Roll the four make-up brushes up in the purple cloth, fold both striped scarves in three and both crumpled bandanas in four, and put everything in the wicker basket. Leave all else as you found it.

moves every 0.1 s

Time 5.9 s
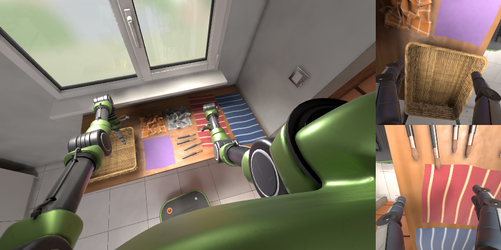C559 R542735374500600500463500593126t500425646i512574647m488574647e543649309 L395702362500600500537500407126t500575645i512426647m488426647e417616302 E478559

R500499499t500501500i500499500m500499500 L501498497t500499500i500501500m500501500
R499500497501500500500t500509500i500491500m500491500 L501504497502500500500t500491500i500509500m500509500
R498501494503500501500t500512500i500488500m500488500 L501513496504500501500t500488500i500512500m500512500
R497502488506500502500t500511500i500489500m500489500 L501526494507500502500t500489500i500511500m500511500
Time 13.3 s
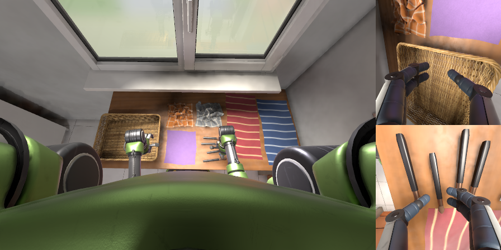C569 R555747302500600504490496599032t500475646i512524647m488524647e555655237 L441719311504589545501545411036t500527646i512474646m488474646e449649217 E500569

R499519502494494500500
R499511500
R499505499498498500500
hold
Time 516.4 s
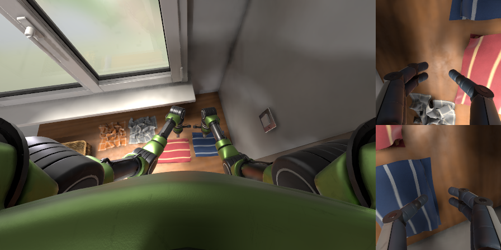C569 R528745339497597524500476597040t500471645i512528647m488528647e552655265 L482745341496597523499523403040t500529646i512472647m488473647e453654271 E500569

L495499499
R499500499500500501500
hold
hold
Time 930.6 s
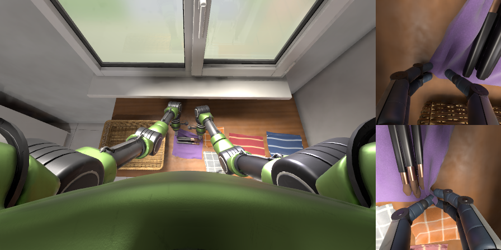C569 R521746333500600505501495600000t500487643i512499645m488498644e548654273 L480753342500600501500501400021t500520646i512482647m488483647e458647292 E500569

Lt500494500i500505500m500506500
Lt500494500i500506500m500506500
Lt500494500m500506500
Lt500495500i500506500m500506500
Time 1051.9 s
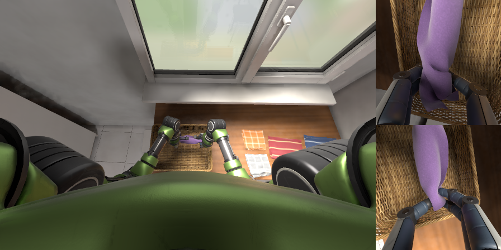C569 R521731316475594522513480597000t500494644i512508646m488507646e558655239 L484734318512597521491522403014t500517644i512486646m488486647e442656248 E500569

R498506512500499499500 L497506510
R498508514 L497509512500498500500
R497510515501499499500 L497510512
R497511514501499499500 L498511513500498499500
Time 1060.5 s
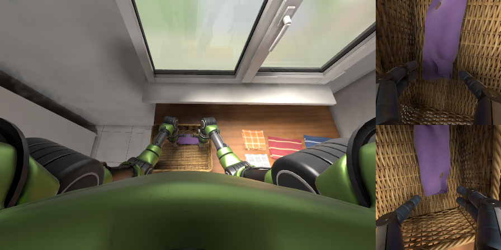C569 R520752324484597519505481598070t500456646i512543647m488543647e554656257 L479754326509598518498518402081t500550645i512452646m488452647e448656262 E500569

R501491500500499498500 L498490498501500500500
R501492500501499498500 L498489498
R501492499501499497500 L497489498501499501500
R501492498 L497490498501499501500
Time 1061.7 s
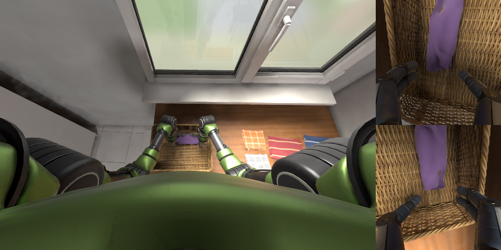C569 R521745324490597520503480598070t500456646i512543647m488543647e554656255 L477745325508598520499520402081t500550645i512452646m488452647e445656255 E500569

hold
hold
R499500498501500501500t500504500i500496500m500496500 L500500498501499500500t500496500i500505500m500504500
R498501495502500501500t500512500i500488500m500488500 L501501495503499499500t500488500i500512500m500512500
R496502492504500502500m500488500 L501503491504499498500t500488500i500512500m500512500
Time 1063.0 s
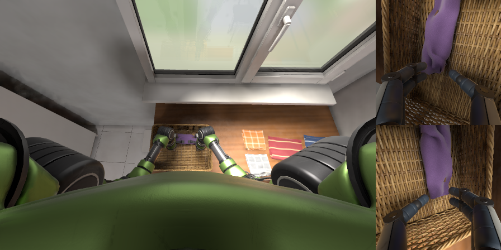C569 R516749319485592537507464593039t500472645i512528646m488528646e559656244 L478750319515592537505536407041t500529645i512470646m488471646e440656242 E500569

R495509497507501504500 L500508496507499497500t500500501i500502500m500501500
R495510498506501504500t500498501 L500509498507498497500t500497500m500502500
R496510498506501504500 L500511498506498498500t500494499i500504500m500504500
R496511499506501504500 L500511499506499498500t500501500i500500501m500500501
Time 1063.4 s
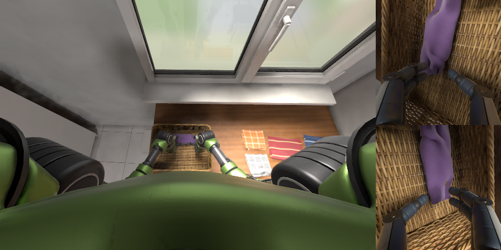C568 R514753318481588544510457590040t500471646i512528647m488528646e561656242 L478753318517588544509543410037t500526645i512473646m488473646e439655239 E500569

R496512500506502504500 L500511500506499498500
R496512501506502504500 L500512500506499498500
R497512501505501503500 L500512501506499498500
R498509501504501502500 L500510501505499498500
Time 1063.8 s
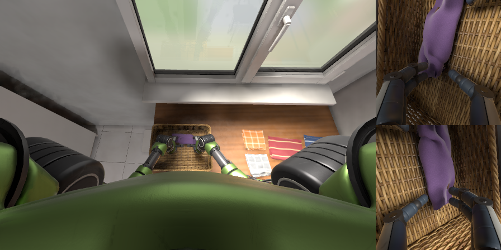C569 R513756319479584549513453587040t500471646i512528647m488528646e561656242 L478756319518585550510548413039t500529645i512472647m488472647e439655238 E500569

R498507501503501502500 L500507502
hold
L500501501501500499500
R500500500501500500500
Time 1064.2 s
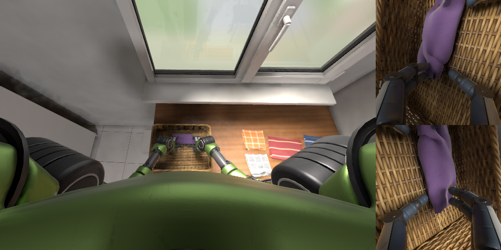C569 R513759319477582552515450585040t500471646i512528647m488528646e561656242 L478759320519583553512551415040t500529645i512472647m488472647e439655239 E500569

L500500499
hold
R500500499
hold
R500500501 L500500501
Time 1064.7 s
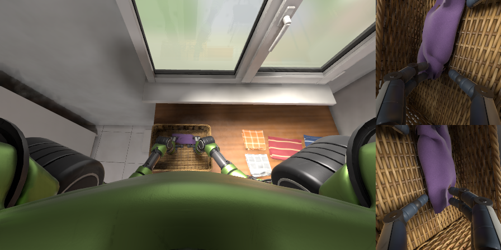C569 R513759319478582553515449585040t500471646i512528647m488528646e561656242 L478759320520583553512552415040t500529645i512472647m488472647e439655239 E500569

R500500503 L500500503
R500499505 L500499505
R500499505 L500499506
R500500506 L500499506
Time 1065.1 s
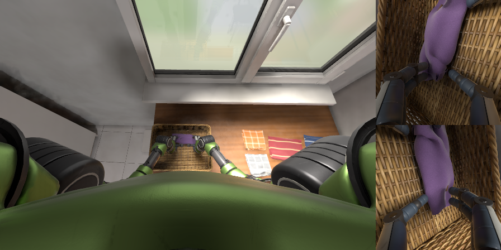C569 R513759321477582553515449585040t500471646i512528647m488528646e560656243 L478759321520583553512552415040t500529645i512472647m488472647e440655240 E500569

R500500506 L500500506
R500500507 L500500506
R500499507 L500500507
R500499507 L500499507
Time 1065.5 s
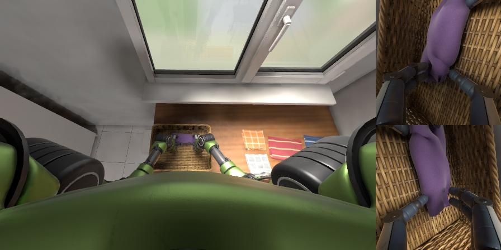C569 R513759324478582553515449585040t500471646i512528647m488528646e559656245 L478759324520583553512551415040t500529645i512472647m488472647e440656242 E500569

R500500506 L500499507
R500500506 L500500506
R500500506 L500500506
R500499507 L500500506
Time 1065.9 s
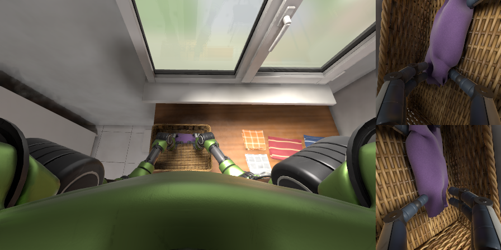C569 R513759326478582553515449585040t500471646i512528647m488528646e558656246 L478759326520583553512551415040t500529645i512472647m488472647e441656244 E500569

R500499507 L500499507
R500499507 L500499507
R500500506 L500499507
R500500506 L500500506
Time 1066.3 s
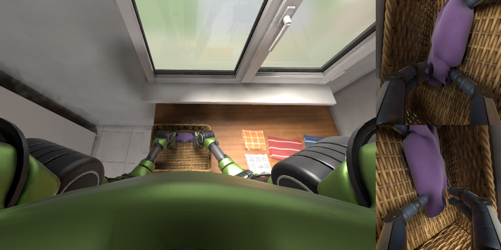C569 R513759328478582553515449585040t500471646i512528647m488528646e557656248 L478759329520583553512552415040t500529645i512472647m488472647e442656246 E500569

R500500506 L500500506
R500499507 L500500506
R500499507 L501499507
R500499507 L501499507
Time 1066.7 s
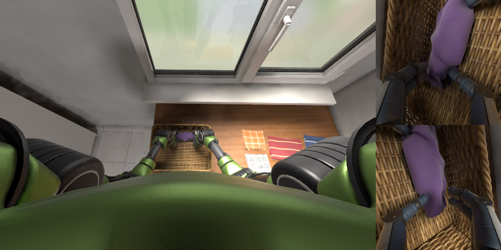C569 R513759331477582553515449585040t500471646i512528647m488528646e556656250 L478759331520583553512551415040t500529645i512472647m488472647e443656248 E500569

R500500506 L500499507
R500500506 L500500505
R500500505 L500500504
L500500503
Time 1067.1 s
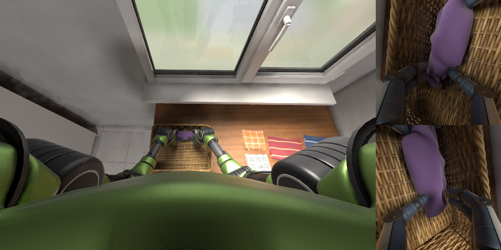C569 R513759333478582553515449585040t500471646i512528647m488528646e555656252 L478759333520583553512551415040t500529645i512472647m488472647e444656250 E500569

L500499502
R500499500
hold
hold
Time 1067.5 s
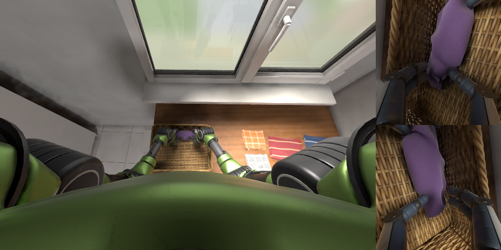C569 R513759333478582553515449585040t500471646i512528647m488528646e555656253 L478759334520583553512551415040t500529645i512472647m488472647e444656250 E500569

hold
hold
hold
hold
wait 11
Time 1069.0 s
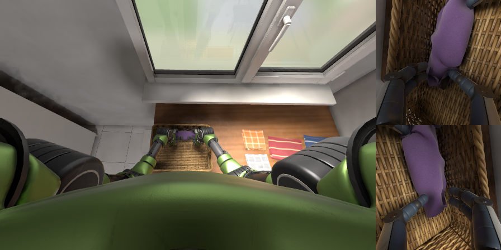C569 R513759333478582553515449585040t500471646i512528647m488528646e555656253 L478759334520583553512551415040t500529645i512472647m488472647e444656250 E500569

hold
L500500497
L500499495
L499499492
L498499490
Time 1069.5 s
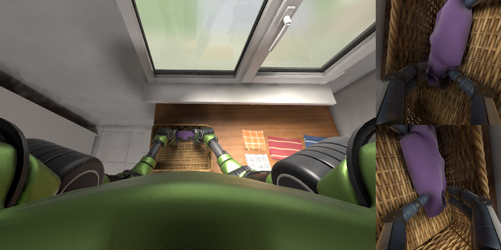C569 R513759333478582553515449585040t500471646i512528647m488528646e555656253 L478759333520583553512551415040t500529645i512472647m488472647e443656249 E500569

L497499489
L496498489
L495497492500500501500
L494496494499500502500
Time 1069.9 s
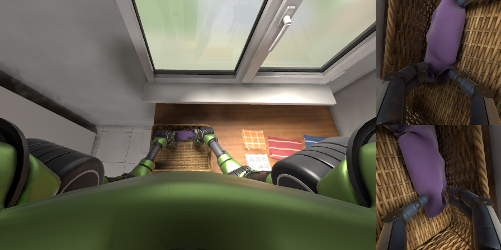C569 R513759333478582553515449585040t500471646i512528647m488528646e555656253 L477758329520583553512551415040t500529645i512472647m488472647e442656246 E500569

L492496495499500503500
L491495496499500504500
L489494496499500504500
L489494497500500504500
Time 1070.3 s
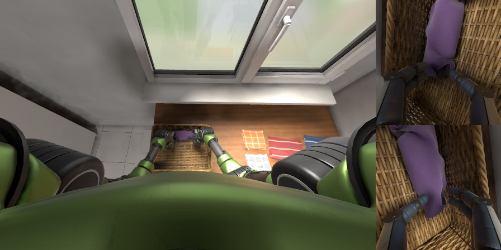C569 R513759333478582553515449585040t500471646i512528647m488528646e555656253 L474757328516584552510551414040t500529645i512472647m488472647e442656244 E500569

L488494498500500504500
L489496499499500504500
L489496500499500504500
L489497500499500504500
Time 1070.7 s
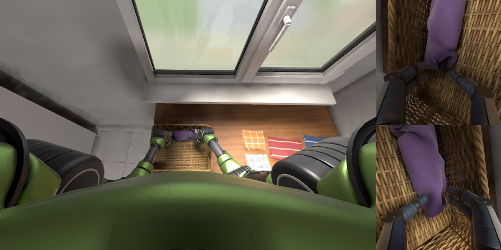C569 R513759334478582553515449585040t500471646i512528647m488528646e555656253 L470755328513585551507550414040t500529645i512472647m488472647e442656243 E500569

L489497500500500504500
L489497501500500504500
L490497501499500504500
L491497502499500503500
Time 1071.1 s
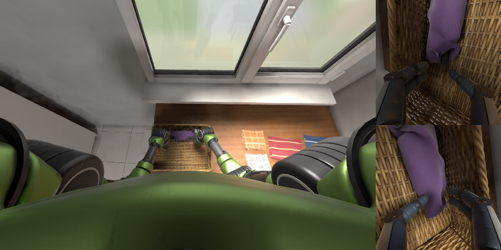C569 R513759333478582553515449585040t500471646i512528647m488528646e555656253 L466755328509586550505550414040t500529645i512472647m488472647e442656242 E500569

L492498502500500503500
L494498501500500502500
hold
L498499500
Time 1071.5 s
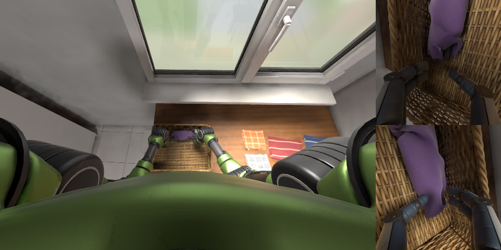C569 R513759333478582553515449585040t500471646i512528647m488528646e555656253 L464754329507586550504550413040t500529645i512472647m488472647e442656242 E500569

hold
hold
hold
L500499500500503500500t500504500i500496500m500496500
L500499501500506501500t500512500i500488500m500488500
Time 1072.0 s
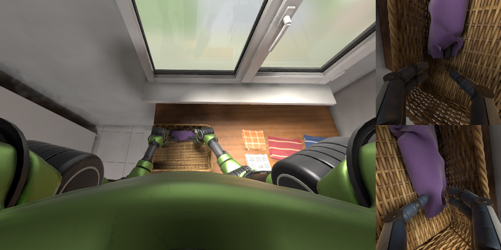C569 R513759333478582553515449585040t500471646i512528647m488528646e555656253 L463754329507586550502550413044t500531645i512470647m488470647e442656243 E500569

L500499503500510501500t500512500i500488500m500488500
L501498504499513501500t500509500
L501498506499516501500
L501498506499518502500
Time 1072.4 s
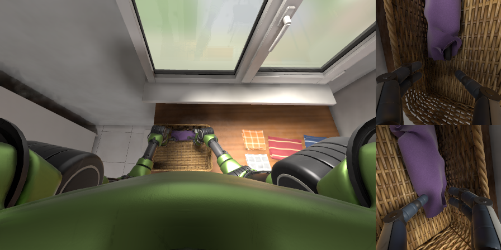C569 R513759333478582553515449585040t500471646i512528647m488528646e555656253 L464754331514587547487549414065t500542646i512460647m488460647e443656245 E500569

L501498506499519502500i500499500
L501499505499519502500
L502499504499519502500
L502499503499519502500
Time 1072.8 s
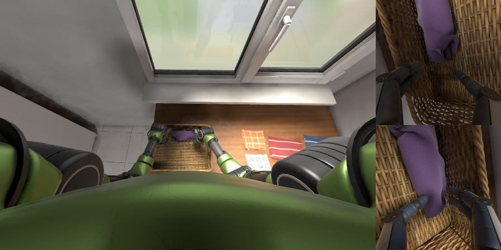C569 R513759333478582553515449585040t500471646i512528647m488528646e555656253 L464753333522588542467547418065t500542646i512460647m488460647e444656248 E500569

L502499502500519502500
L502499501500519502500
L503500501501519501500
L504500500501520500500
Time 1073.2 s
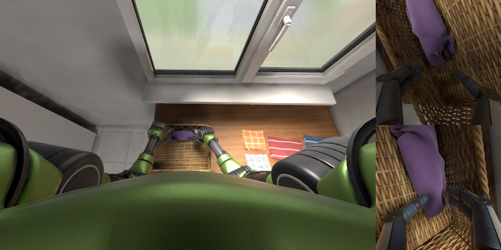C569 R513759333478582553515449585040t500471646i512528647m488528646e555656253 L465753333530588536449547428065t500542646i512460647m488460647e444656250 E500569

L504501500501520500500
L505502499501519500500
L505503499501519500500
L506504499502519500500
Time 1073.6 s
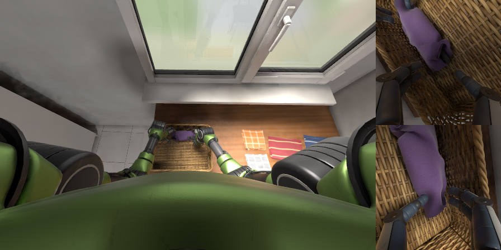C569 R513759333478582553515449585040t500471646i512528647m488528646e555656253 L467754333538588529434548442065t500542646i512460647m488460647e444656252 E500569

L507504499502519500500
L508504499502519499500
L508505499501518499500
L507505499501517500500
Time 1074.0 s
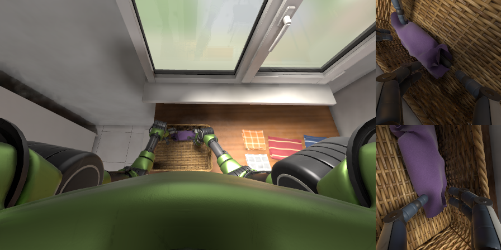C569 R513759333478582553515449585040t500471646i512528647m488528646e555656253 L470756333544587522423549459065t500542646i512460647m488460647e445656254 E500569

L506504499501514500500
L505503499501511500500
hold
hold
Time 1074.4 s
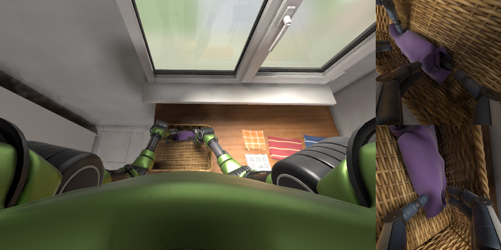C569 R513759333478582553515449585040t500471646i512528647m488528646e555656252 L471757333546587517419549469065t500542646i512460647m488460647e445656255 E500569

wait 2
L501500499
L502500499
L503500498
L504500498
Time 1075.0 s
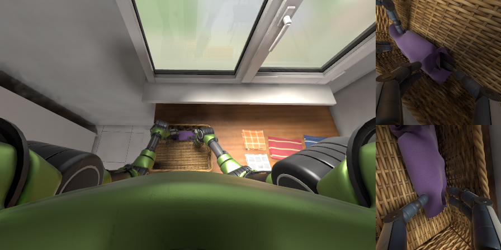C569 R513759333478582553515449585040t500471646i512528647m488528646e555656253 L472757333546587517419549469065t500542646i512460647m488460647e445656256 E500569

L506500498
L507500498
L507500499
L507500499
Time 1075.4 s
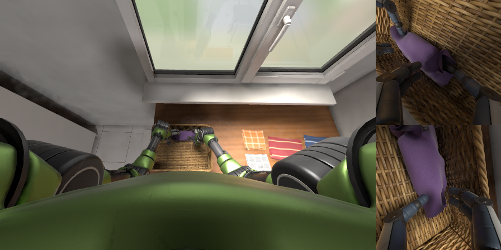C569 R513759333478582553515449585040t500471646i512528647m488528646e555656253 L474758332546587517419549469065t500542646i512460647m488460647e445656256 E500569

L507500499
L508499499
L508499499
L508499499
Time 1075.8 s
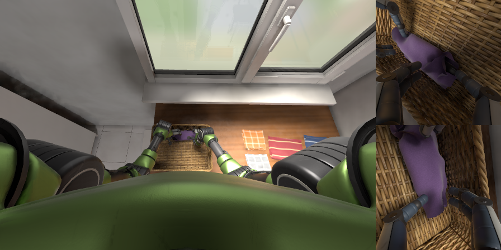C569 R513759333478582553515449585040t500471646i512528647m488528646e555656253 L477758332546587517419549469066t500542646i512460647m488460647e446656256 E500569

L507500499
L507500499
L507500500
L507499500
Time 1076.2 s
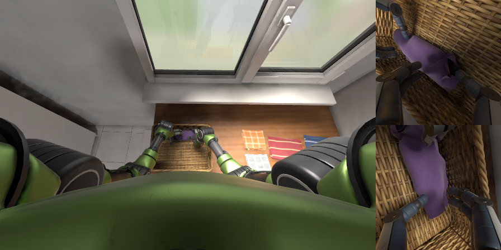C569 R513759333478582553515449585040t500471646i512528647m488528646e555656253 L479758332546587517419549469066t500542646i512460647m488460647e446656257 E500569

L507499500
L506499499
hold
L502500499
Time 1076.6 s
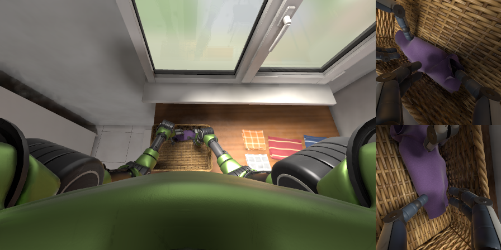C569 R513759333478582553515449585040t500471646i512528647m488528646e555656253 L481758332546587517419549469066t500542646i512460647m488460647e446656258 E500569

hold
hold
hold
hold
